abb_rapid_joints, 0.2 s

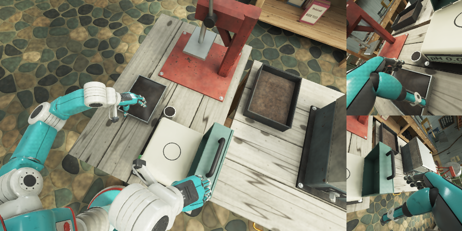R joints 132 -1 -82 42 -96 95 -137, 416 11 350, 0 0 -100, 100 0 0, 63, tips 10 -8 81, 14 69 82, 3 70 83, -8 70 80, -19 69 68. L joints 29 65 1 107 63 -82 29, 369 305 140, 8 -16 -98, -98 -19 -5, 63, tips 10 8 81, 14 -69 82, 3 -70 83, -8 -70 80, -19 -69 68. Torso joints 353. Camera 371 15 762, 17 34 -93, 93 -35 5
T_ROB_R: MoveAbsJ [132.0,-1.2,-82.3,42.3,-95.7,95.3,-136.8], vmax, fine, tool0;
T_ROB_R: g_MoveTo 63.4;
T_ROB_R: Set_thumb [9.8,-7.6,81.3];
T_ROB_R: Set_index [13.9,69.4,82.1];
T_ROB_R: Set_middle [2.6,69.8,82.7];
T_ROB_R: Set_ring [-8.3,70.1,80.3];
T_ROB_R: Set_little [-18.6,68.6,67.6];
T_ROB_L: MoveAbsJ [29.4,65.3,1.5,106.8,63.3,-82.2,28.9], vmax, fine, tool0;
T_ROB_L: g_MoveTo 63.4;
T_ROB_L: Set_thumb [9.9,7.7,81.3];
T_ROB_L: Set_index [13.9,-69.5,82.1];
T_ROB_L: Set_middle [2.6,-69.8,82.7];
T_ROB_L: Set_ring [-8.3,-70.2,80.2];
T_ROB_L: Set_little [-18.6,-68.7,67.6];
Set_torso [353.4];

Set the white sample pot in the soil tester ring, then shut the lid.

T_ROB_R: MoveAbsJ [132.0,-1.0,-82.3,42.6,-95.6,95.3,-136.6], vmax, fine, tool0;
T_ROB_L: MoveAbsJ [45.4,55.4,-11.4,89.3,55.6,-78.3,23.2], vmax, fine, tool0;
T_ROB_L: Set_thumb [9.9,7.6,81.3];
